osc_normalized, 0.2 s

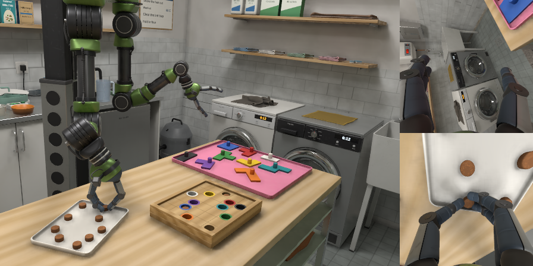R 307 -574 21, 0 0 -100, -99 -16 0, 8, tips 0 -12 142, 12 10 144, -12 16 146. L 519 271 193, 88 16 -44, -44 -8 -90, 126, tips 0 75 145, 12 -74 147, -12 -74 147. Base. Camera 685 -1443 548, -12 95 -29, 99 15 7

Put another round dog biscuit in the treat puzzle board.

[-0.001, 0.000, 0.005, 0.000, 0.000, 0.000, 1.00, 0.000, 0.000, 0.000, 0.000, 0.000, 0.000, 0.000, -0.012, -0.007, 0.000, 0.000, 0.000, 0.000, 0.000, 0.000, -1.00, 0.000, 0.000, 0.000, 0.000, 0.000, 0.000, 0.000, 0.000, 0.000, 0.000, 0.000, 0.000]
